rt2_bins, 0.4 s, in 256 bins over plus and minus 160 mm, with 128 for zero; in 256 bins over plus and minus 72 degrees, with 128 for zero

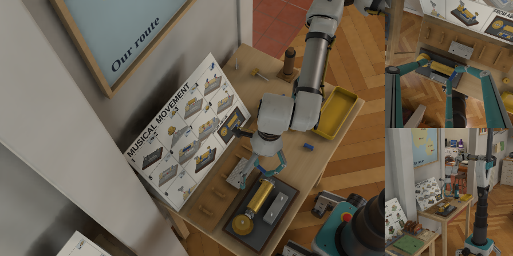R 366 174 955, 0 17 -99, -13 -98 -17, 64, tips 0 -69 199, 21 13 200, -20 12 200. Base. Camera 124 563 2134, 37 -29 -88, -77 -63 -12

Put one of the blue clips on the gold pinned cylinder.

0 110 187 98 130 127 142 184 128 128 128 128 128 128 128 128 128 128 128 128
